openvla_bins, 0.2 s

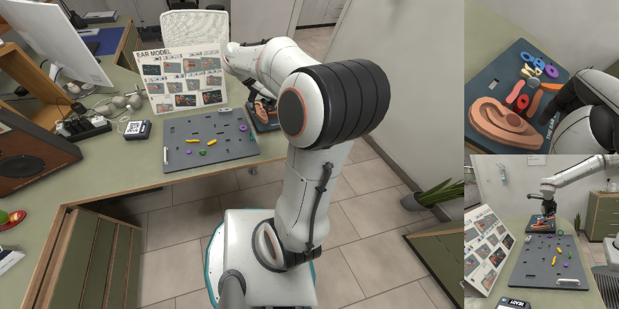R 142 -221 757, 2 54 84, 97 -21 11, 29, tips 21 31 176, 22 102 178, 9 62 105, -14 57 94, -30 56 85. Camera 602, 0 -56 -83

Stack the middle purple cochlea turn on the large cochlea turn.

96 146 120 128 128 129 53 128 128 128 128 128 128 128 128 128 128 128 128 128 128 128
